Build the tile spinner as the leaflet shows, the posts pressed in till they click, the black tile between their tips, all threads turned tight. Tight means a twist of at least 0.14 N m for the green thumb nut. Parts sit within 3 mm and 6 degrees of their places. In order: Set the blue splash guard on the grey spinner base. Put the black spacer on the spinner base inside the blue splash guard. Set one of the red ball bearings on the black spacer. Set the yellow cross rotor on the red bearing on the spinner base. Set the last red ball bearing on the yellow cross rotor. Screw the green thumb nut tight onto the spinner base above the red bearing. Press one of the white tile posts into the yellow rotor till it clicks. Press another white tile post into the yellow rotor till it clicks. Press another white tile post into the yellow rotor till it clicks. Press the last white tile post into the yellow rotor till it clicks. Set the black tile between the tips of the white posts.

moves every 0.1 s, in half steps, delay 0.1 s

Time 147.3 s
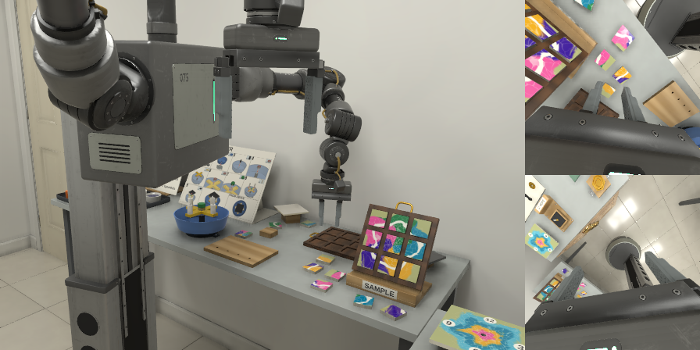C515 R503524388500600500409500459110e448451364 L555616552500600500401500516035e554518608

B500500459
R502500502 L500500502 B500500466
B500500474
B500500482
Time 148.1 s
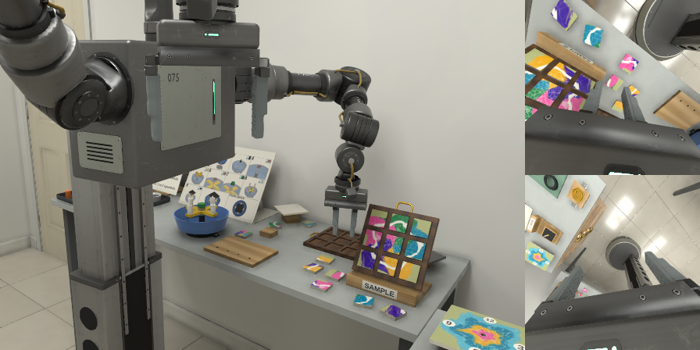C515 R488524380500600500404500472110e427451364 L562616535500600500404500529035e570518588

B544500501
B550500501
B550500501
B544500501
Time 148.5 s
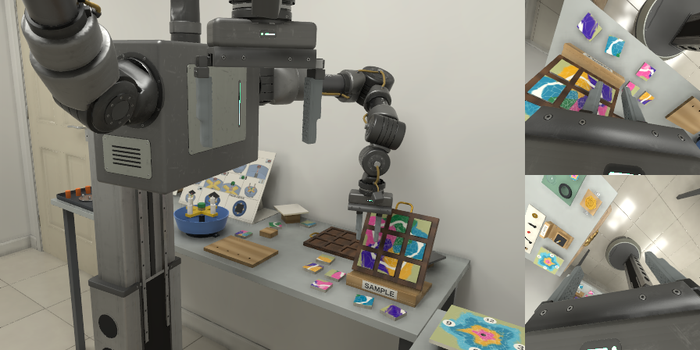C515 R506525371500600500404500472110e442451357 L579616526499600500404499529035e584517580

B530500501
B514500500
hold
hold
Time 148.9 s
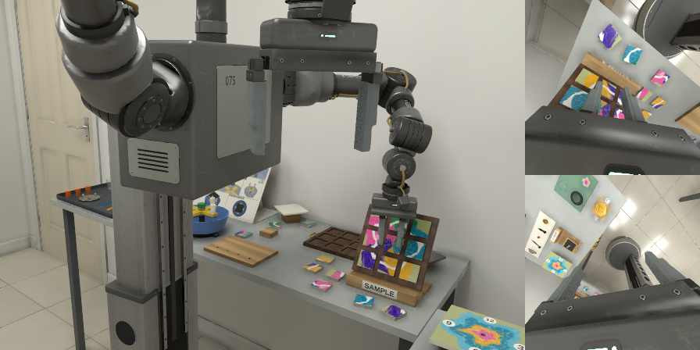C515 R516525366499600501404500471110e454451350 L589616521499600500404499528035e597517574

hold
hold
L506502498500500500500
L502502498
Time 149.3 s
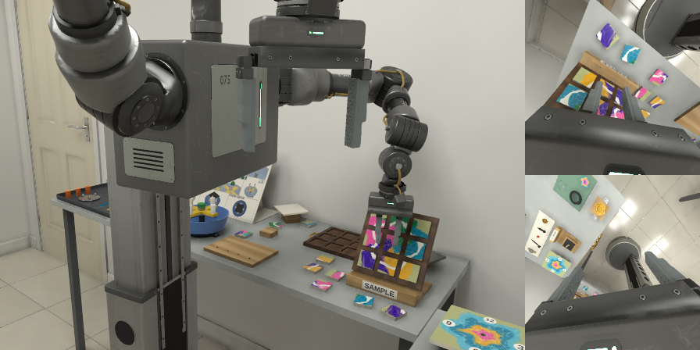C515 R515524366500600500404500472110e454451350 L588616522500600500404500529035e596517574

hold
hold
L498498502
hold
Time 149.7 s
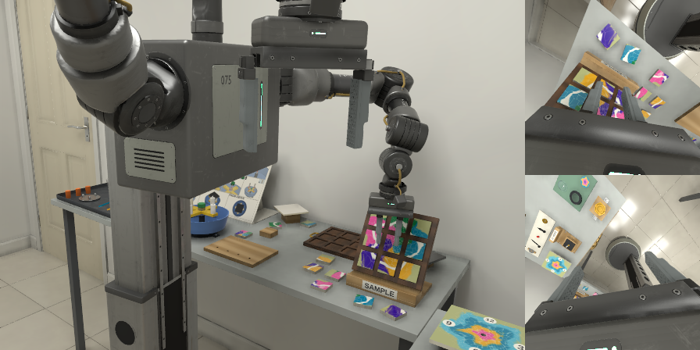C515 R514524366500600500404500472110e454451350 L588616522500600500404500528035e597517574

L508496498500500500540
L522486496500498500540
L542470491500498500540
L564454489500496500540
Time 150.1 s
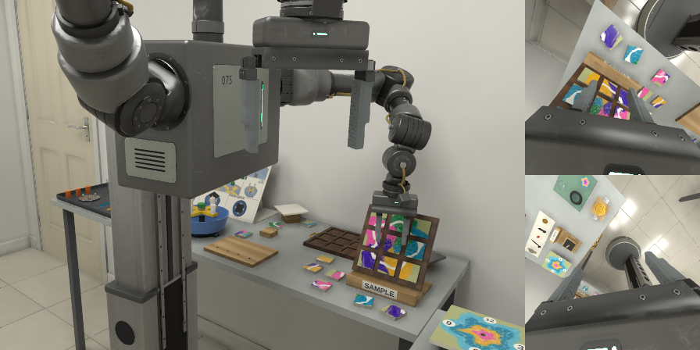C515 R515524366500600500404500472110e454451350 L591614521500600500404500528062e596517574

L582442487500496500540
L590436484500496500527
L594434484500496500500
L594434482500496500500e508452472
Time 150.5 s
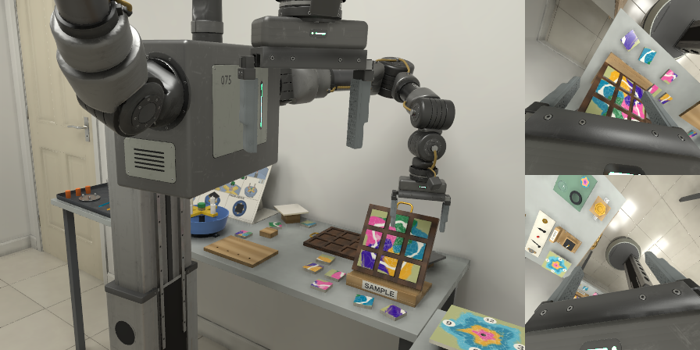C515 R515524366500600500404500472110e454451350 L608602518500600500403500525110e597510573

L594434484500494500500e509442458
L596434488502492498500e509446454
L598438498500490498500e507458458
L596446512500486500500e507472460
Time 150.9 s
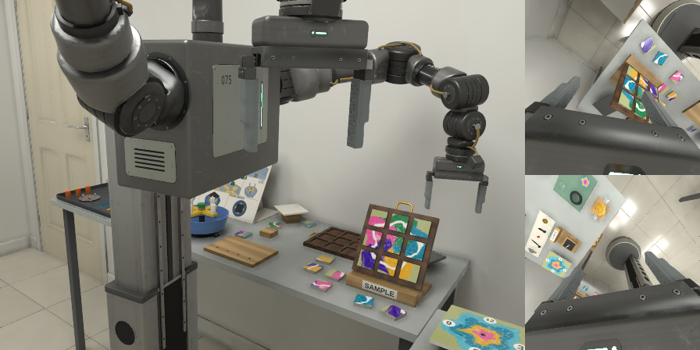C515 R515524366500600500404500472110e454451350 L628588515500600500402500521110e598499566

L596454526500480500500
L593466540502474498500
L575492553502472498500
L545530565500470498500
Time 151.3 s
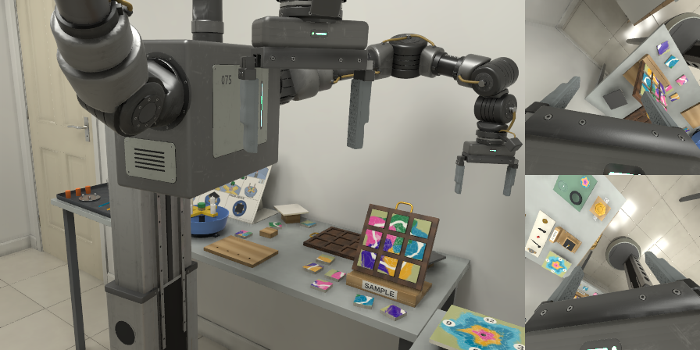C515 R515524366500600500404500472110e454451350 L647580521499600500400499506110e600495558

L517564578500470500500
L501580584500472500500
L491584584500472498500
L483584582502472498500
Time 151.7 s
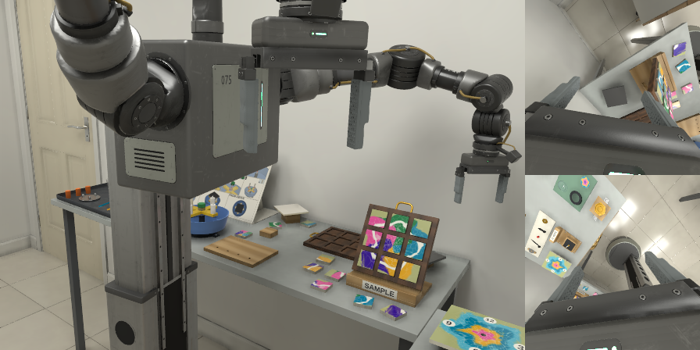C515 R515524366500600500404500472110e454451350 L651593537499600500401499485110e600502562

L473580576502476500500
L463578575500478500500
L457576573500478498500
L453576573500480498500
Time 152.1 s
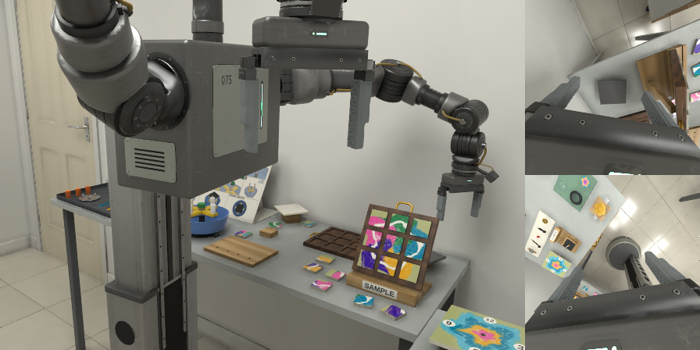C515 R515524366500600501404500472110e454451350 L645609553500600500405500467110e596512575

L453576575500480500500
L455576573500480500500
L457574569500480500500
L455574569500480500500
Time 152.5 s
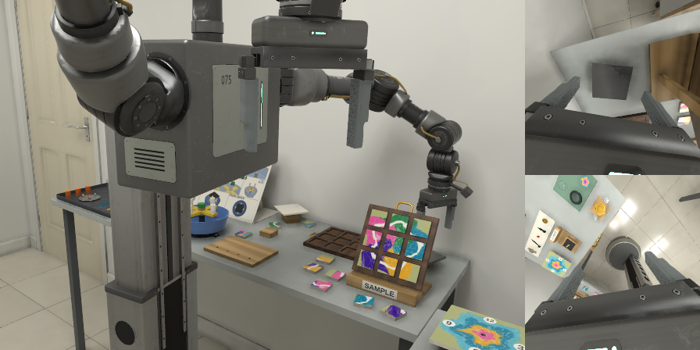C515 R515524366500600500404500472110e454451350 L636626568500600500411500454110e590520587

L461562561500482500500
L473546546500488498500
L482528528500492498500
L492512512
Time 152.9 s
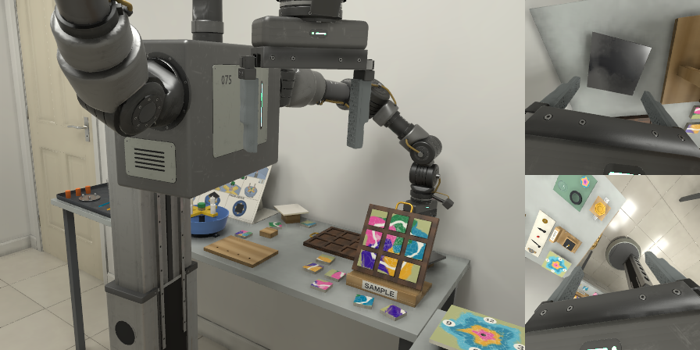C515 R515524366500600500404500472110e454451350 L629638580500600500417500444110e585526593

L498502500
hold
hold
hold
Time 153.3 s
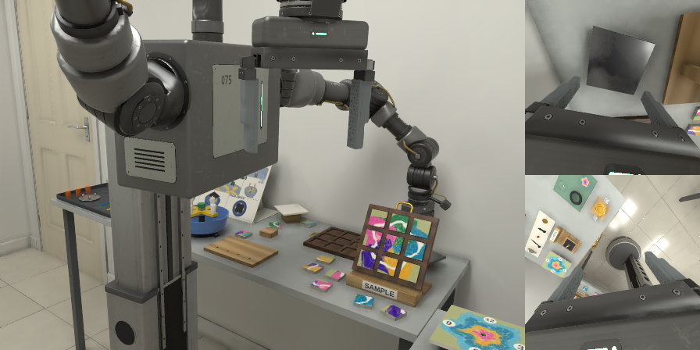C515 R515524366500600500404500472110e454451350 L628638581500600500418501443110e584527594

hold
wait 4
L504510494
L506522488500502500500
L506530488
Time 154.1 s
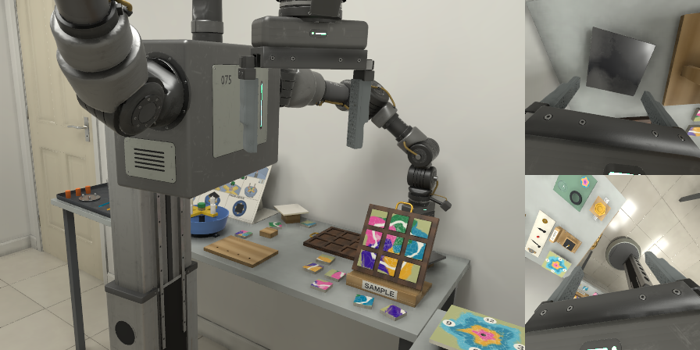C515 R515524366500600500404500472110e454451350 L628640580500600500418501443110e584527593

L504528494
L500522498
L500516500
L500512500
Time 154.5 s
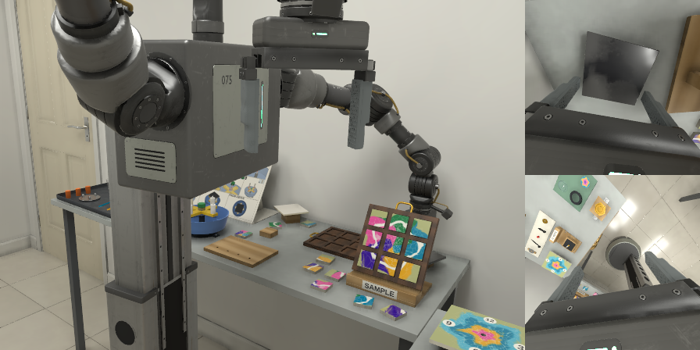C515 R515524366500600500404500472110e454451350 L629645579500600501417500444110e586531589

L500510500
L500510500
L500508500
L498506500
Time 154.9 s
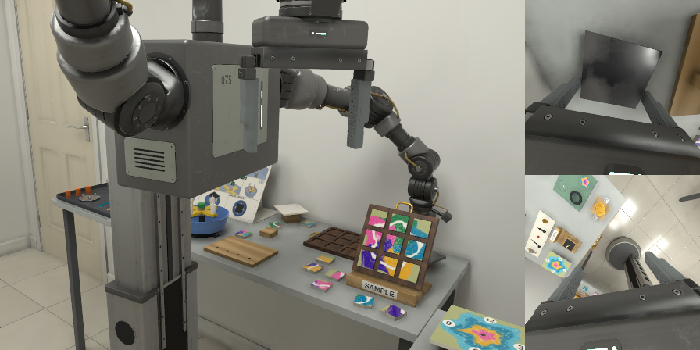C515 R515524366500600500404500472110e454451350 L629647579500600500417500444110e587533588

hold
L500502500
hold
hold
hold
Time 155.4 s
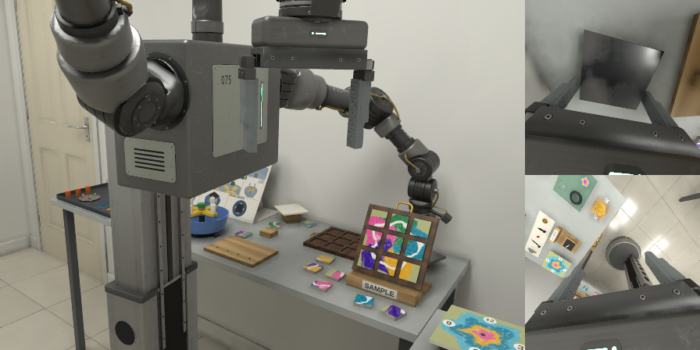C515 R515524366500600500404500472110e454451350 L629648579500600500417500444110e587533588

L500498500500500500460
L500498500500500500460
L498500500500500500460
hold
L500500500500500500490
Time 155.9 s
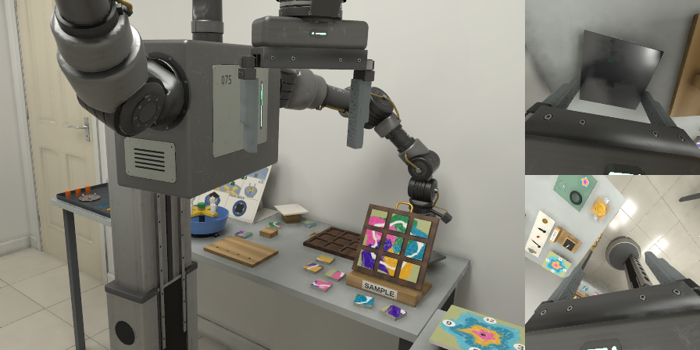C515 R515524366500600500404500472110e454451350 L629648579500600500417500444107e587533588

L500500500500500500490
L500494500500500500490
L500486500
L500472500
L498462500
L500458500
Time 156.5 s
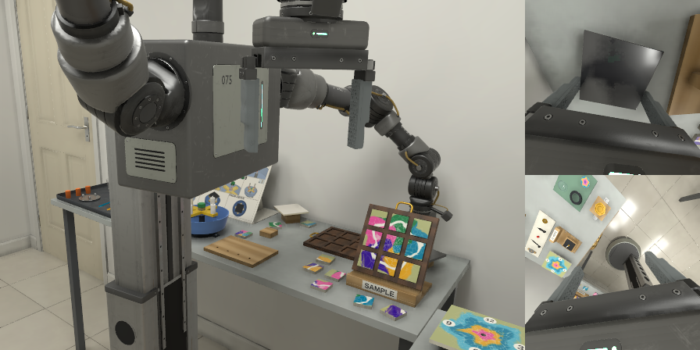C515 R515524366500600500404500472110e454451350 L629645579500600501417500444106e586531589

L498464500
L500476498
hold
hold
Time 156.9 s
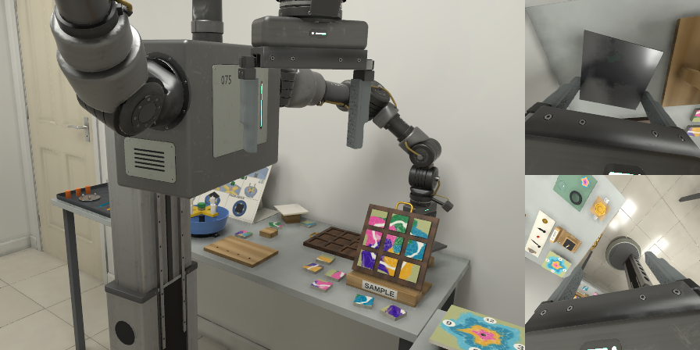C515 R515524366500600500404500472110e454451350 L629638579500600501417501444106e585527592

hold
L498498500
hold
hold
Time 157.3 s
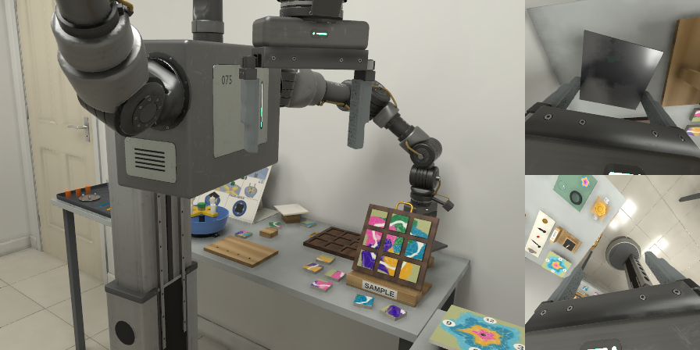C515 R515524366500600500404500472110e454451350 L629638579500600501417500444106e585527592

L492488508
L480476518
L465460535498500500500
L453448545
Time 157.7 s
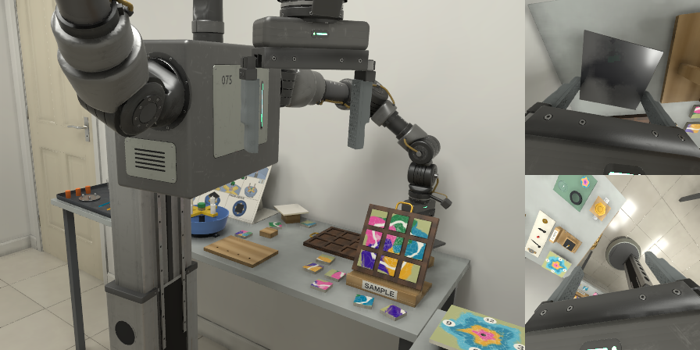C515 R515524366500600500404500472110e454451350 L627636580500600501417500444106e583525595

L443438551
L437434551
L433434551
L431436547
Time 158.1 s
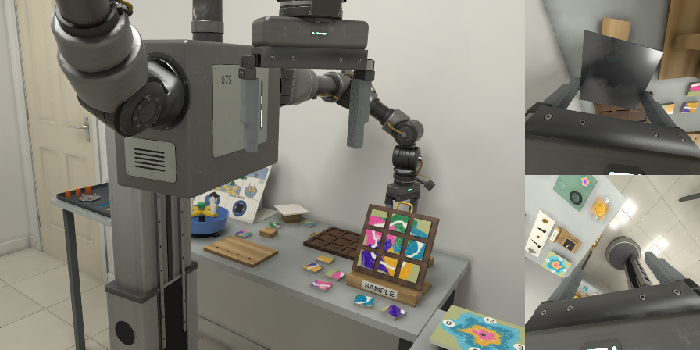C515 R515524366500600500404500472110e454451350 L616624591500600500417500444106e569519610

L427438545
L421444543e405504550
L415458541e405506544
L407472540e403492538
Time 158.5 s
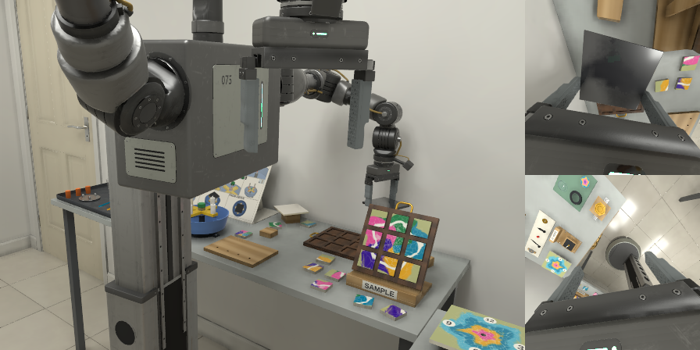C515 R515524366500600500404500472110e454451350 L601611600500600500417500444106e550518622

Re502496498 L401484534e408470530
Re500498500 L400492528e412462523
L400498522e410474518
L410502516
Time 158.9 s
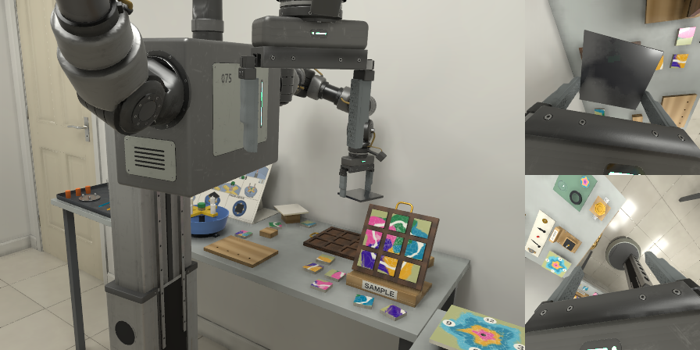C515 R515524366500600500404500472110e454450350 L581607608500600500417500444106e530514628

L430504511
L452502509
L476502504
hold
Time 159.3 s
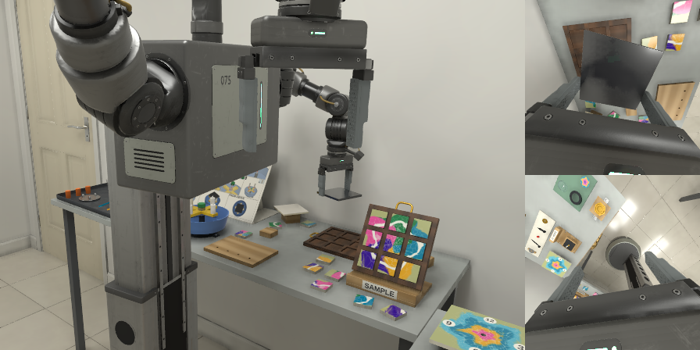C515 R514524366500600500404500472110e454451351 L566608610500600500417500444106e516511630

hold
hold
hold
B500500503
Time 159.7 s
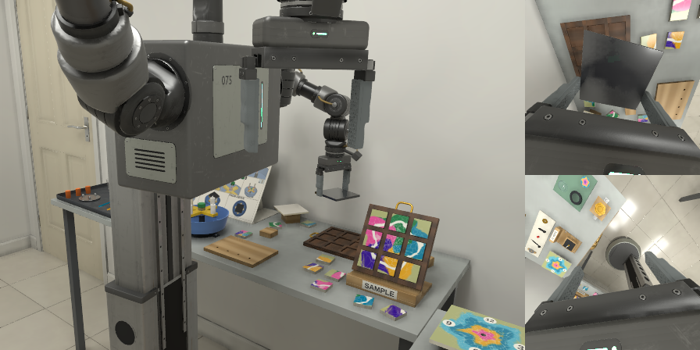C515 R515524366500600500404500472110e454451351 L565608610500600500417500444106e515511630

B500500512
B500500525
R502500502 B500500538
L498500502 B500500549
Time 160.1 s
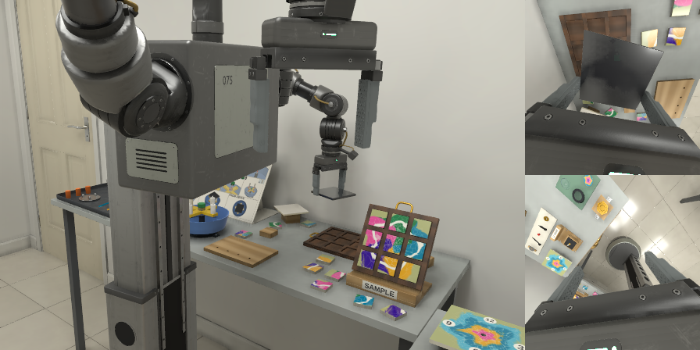C515 R519524368500600501405500468110e458451350 L560608614500600500419500441106e510511632

B500500559
L496498502 B500500567
R500500500 B500500572
B500500576
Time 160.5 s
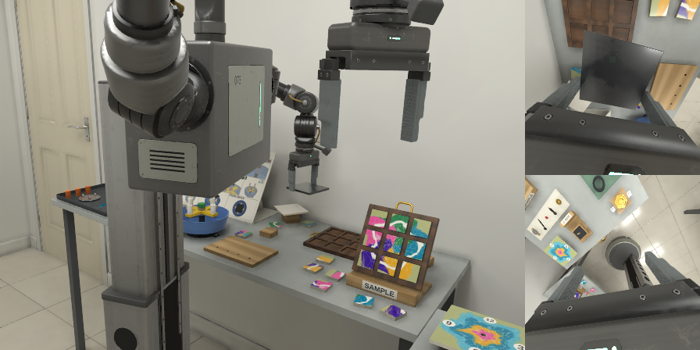C515 R538524379500600500412500453110e482451351 L537608628500600500430500428106e484510638

B500500576
R500500500 B500500575
B500500572
B500500567
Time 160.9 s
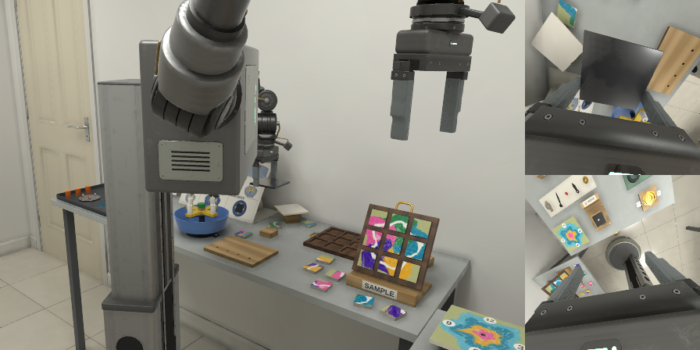C515 R560524399500600500425500434110e512451359 L503608641500600500448500415106e450510638

B500500559
B500500549
L502498498 B500500538
R500500496 B500500525
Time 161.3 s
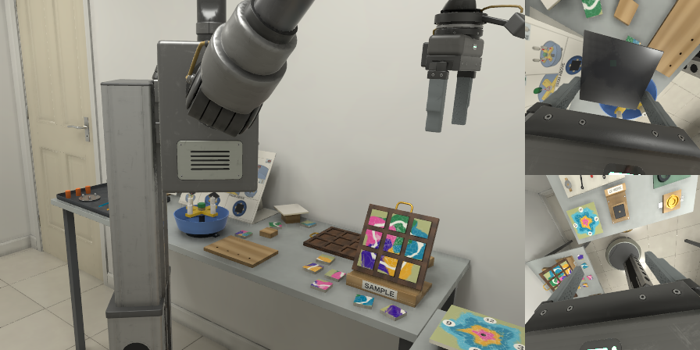C515 R575524418500600500438500422110e534451370 L474608646500600500464500407106e422510633

B500500513
R500500496 L504498498
hold
hold
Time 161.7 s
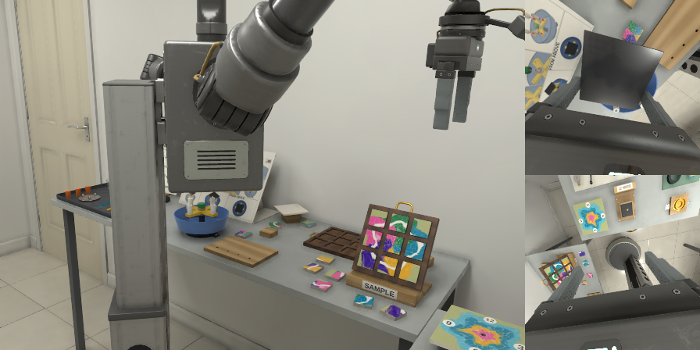C515 R578524423500600500442500419110e539451373 L467608646500600500469500405106e415510631

hold
hold
L496500498500494500500
L490498492500486500500
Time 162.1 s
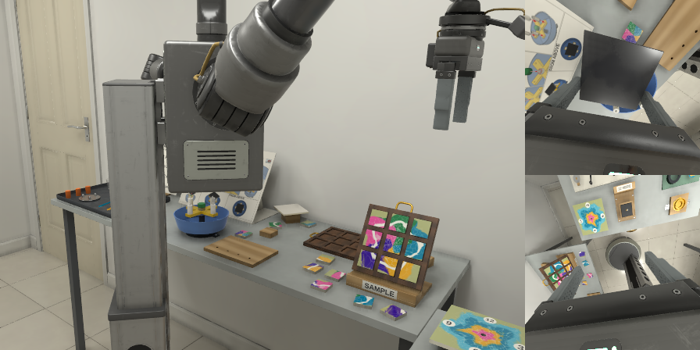C515 R578524423500600500442500419110e539451373 L467608646500600500469500405106e416510631

L484498486500476500500
L478498484500468500500
L474500482500464500500
L474500480500462500500e472506478
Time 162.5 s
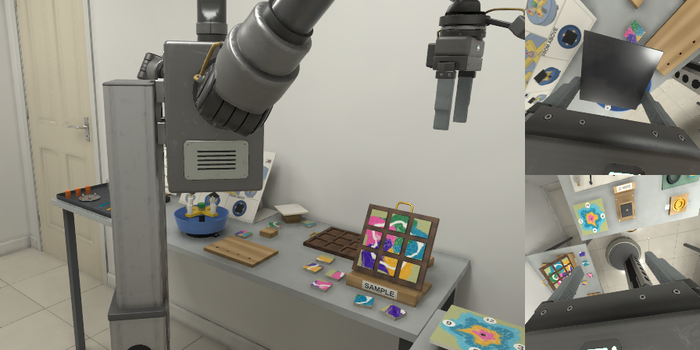C515 R578524423500600500442500419110e539451373 L464608644500600500488500401106e413510629

L474500480500460500500e474506478
L474500482500460500500
L474502482500462500500
L474504480500462500500
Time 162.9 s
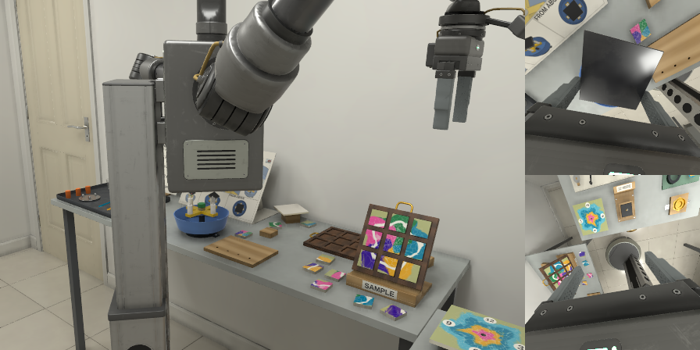C515 R578524423500600500442500419110e539451373 L458608640500600500516500401106e408510625

L474510480500460500500
L474516482500460498500
L474522482500462498500e474518474
L474524480500462500500
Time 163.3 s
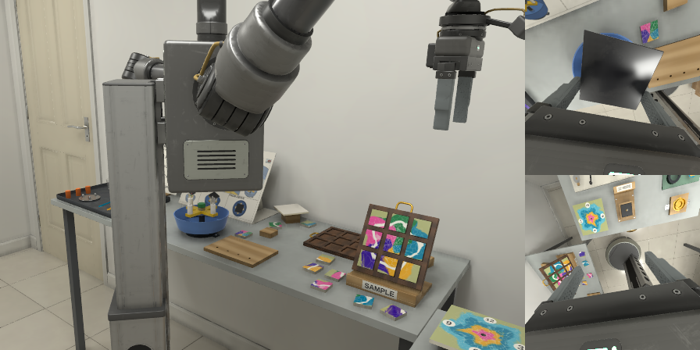C515 R578524423500600500442500419110e539451373 L453611636500600500544500410106e403511621

L474524480500462500500
L474524480500460500500
L476524482500462500500
L476520484500466500500e482516476
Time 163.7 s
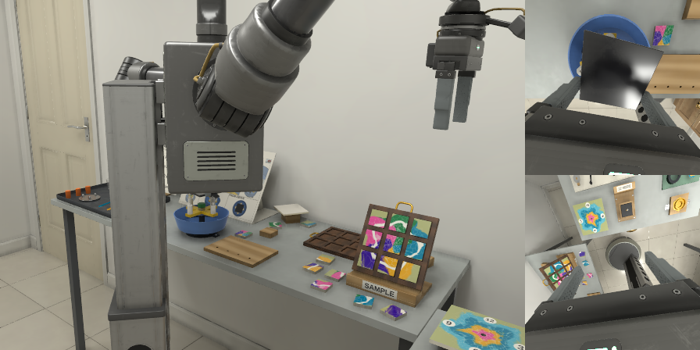C515 R578524423500600500442500419110e539451373 L447617632500600500567500426106e399514616

L482516486500472500500e484516480
L486512490500480500500
L494506494500490500500
hold
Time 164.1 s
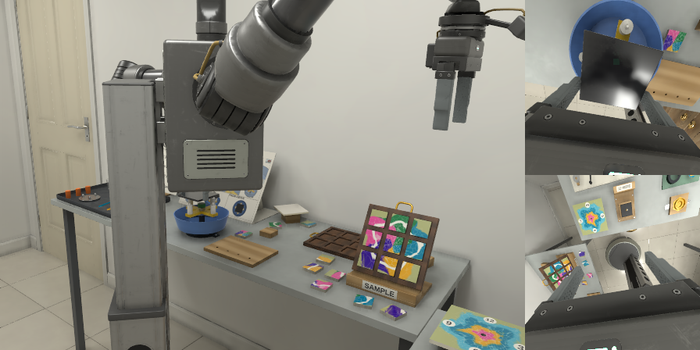C515 R578524423500600500442500419110e539451373 L443620630500600500579500439106e396517612

hold
hold
hold
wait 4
L506504508
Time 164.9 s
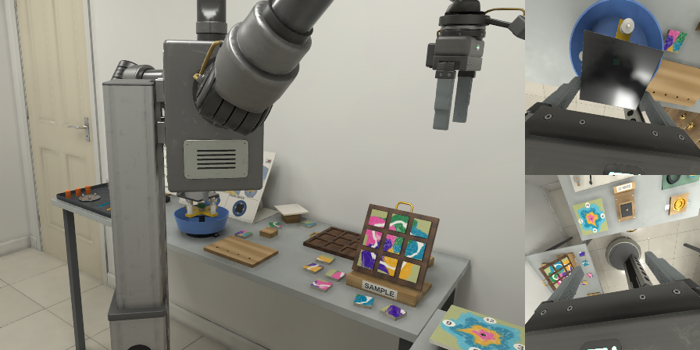C515 R578524423500600500442500419110e539450373 L444620630500600500580500440106e395517612

L510510516
L512516516
L510518512500502500500
L506516506
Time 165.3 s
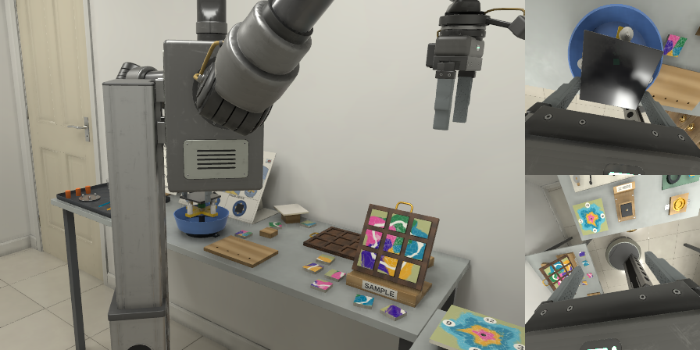C515 R578524423500600500442500419110e539450373 L446623632500600500580500439106e397519615

L500512500
L500508498
L500508498
hold
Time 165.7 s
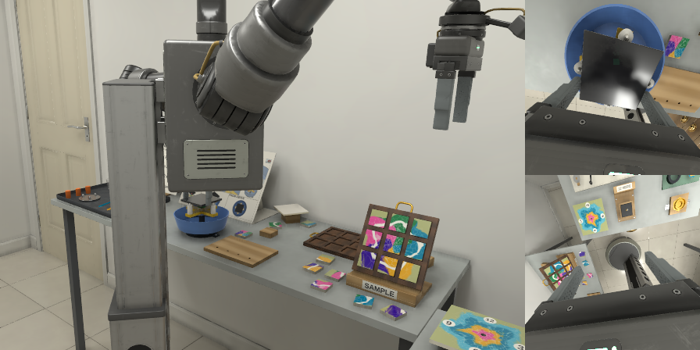C515 R578524423500600500442500419110e539450373 L446625632500600500579500439106e399521616

hold
hold
L500500500500500500510
hold
L500498500
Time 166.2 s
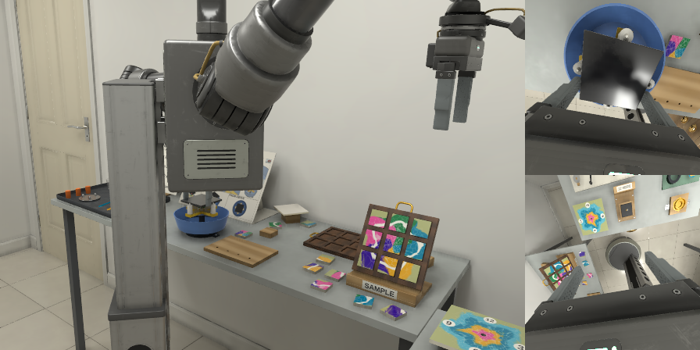C515 R578524423500600500442500419110e539450373 L446626632500600500579500439110e399521616

L500486500
L498470500e496486494
L498448498
L494434492
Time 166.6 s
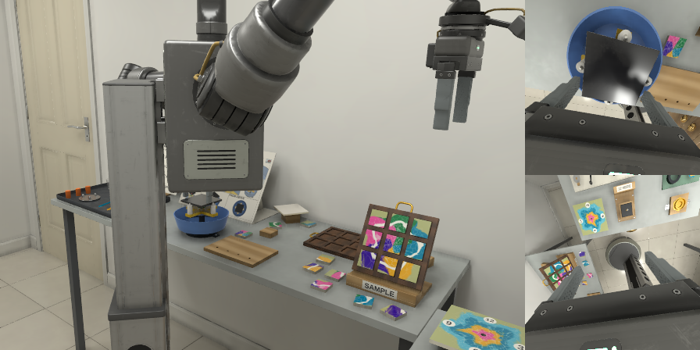C515 R578524423500600500442500419110e539451373 L446622633500600500579500439110e398519615

L482430474
L467436457
L465456453
L471474460e481456466
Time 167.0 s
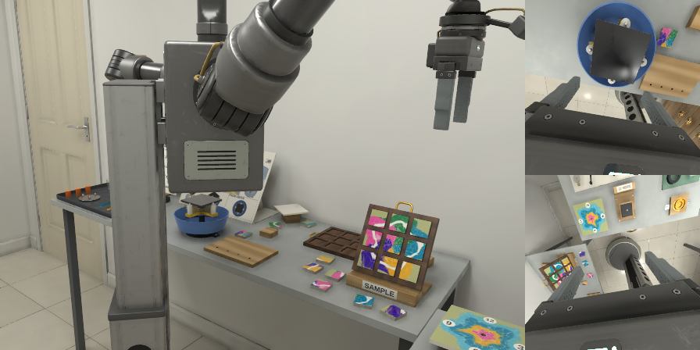C515 R578524423500600500442500419110e539451373 L441608627500600500579500439110e393509609

L486490478e494466486
L496498494
hold
hold
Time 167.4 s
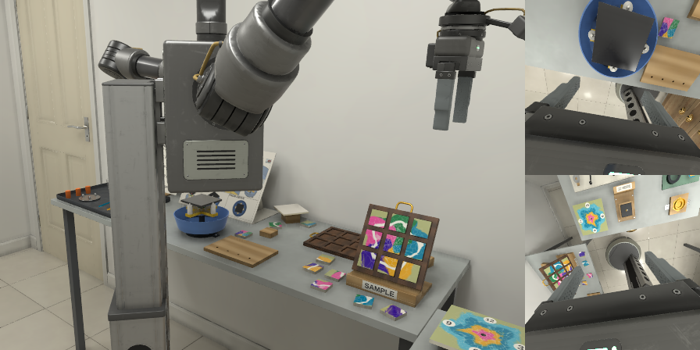C515 R578524423500600500442500419110e539451373 L439606623500600500579500439110e391502605

hold
hold
hold
hold
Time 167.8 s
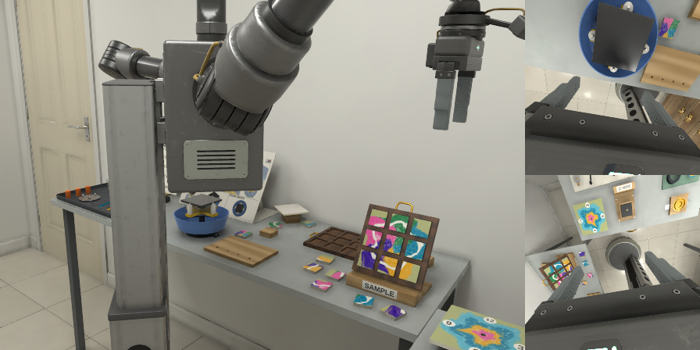C515 R578524423500600500442500419110e539451373 L438606623500600500579500439110e391502605

L500500500
hold
hold
hold
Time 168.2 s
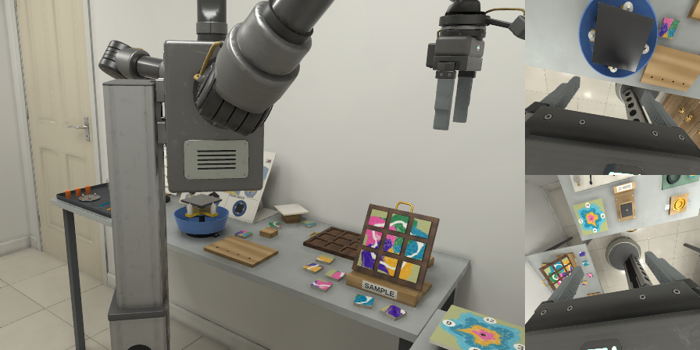C515 R578524423500600500442500419110e539451373 L438606623500600500579500439110e391502605

hold
hold
hold
hold
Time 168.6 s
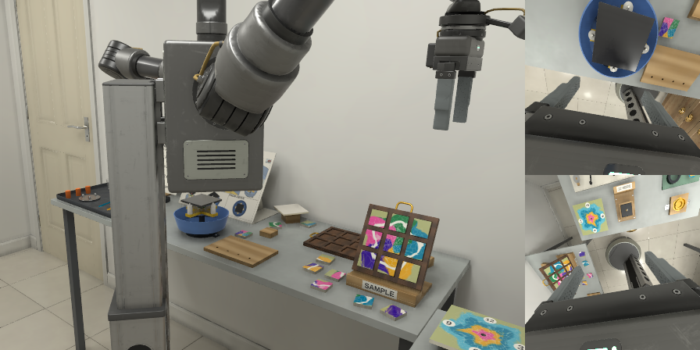C515 R578524423500600500442500419110e539451373 L438606622500600500579500439110e391502605

hold
hold
hold
hold
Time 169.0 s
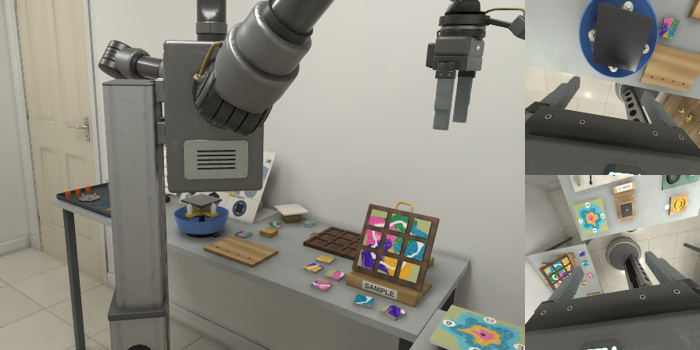C515 R578524423500600500442500419110e539451373 L438606622500600500579500439110e391502605

done
